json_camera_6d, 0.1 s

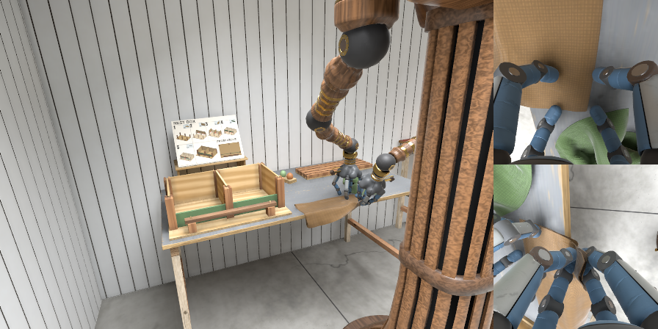R 620 193 1453, -7 72 69, -48 58 -66, 4, tips 0 -10 179, 12 5 181, 2 13 183, -9 -2 183. L 581 166 1563, 7 95 29, -88 -9 47, 72, tips 0 46 179, 46 0 179, 0 -46 179, -46 0 179. Base. Camera 683, -7 -95 -30
{"right": {"position": [0.620, 0.193, 1.453], "rotation": [0.876, 0.377, -0.300, -0.476, 0.584, -0.658], "gripper": 0.004, "thumb": [0.000, -0.010, 0.179], "index": [0.012, 0.005, 0.181], "middle": [0.002, 0.013, 0.183], "ring": [-0.009, -0.002, 0.183]}, "left": {"position": [0.581, 0.166, 1.563], "rotation": [-0.477, 0.288, -0.830, -0.876, -0.086, 0.474], "gripper": 0.072, "thumb": [0.000, 0.046, 0.179], "index": [0.046, 0.000, 0.179], "middle": [0.000, -0.046, 0.179], "ring": [-0.046, 0.000, 0.179]}, "base": [0.000, 0.000, 0.000]}

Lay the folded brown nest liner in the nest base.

{"right": {"position": [0.620, 0.193, 1.453], "rotation": [0.876, 0.377, -0.300, -0.476, 0.584, -0.658], "gripper": 0.000, "thumb": [0.000, 0.022, 0.155], "index": [-0.038, 0.000, 0.138], "middle": [0.000, -0.039, 0.137], "ring": [0.042, 0.000, 0.138]}, "left": {"position": [0.581, 0.168, 1.564], "rotation": [-0.477, 0.290, -0.830, -0.877, -0.087, 0.473], "gripper": 0.072, "thumb": [0.000, 0.045, 0.179], "index": [0.046, 0.000, 0.179], "middle": [0.000, -0.046, 0.179], "ring": [-0.046, 0.000, 0.179]}, "base": [0.000, 0.000, 0.000]}
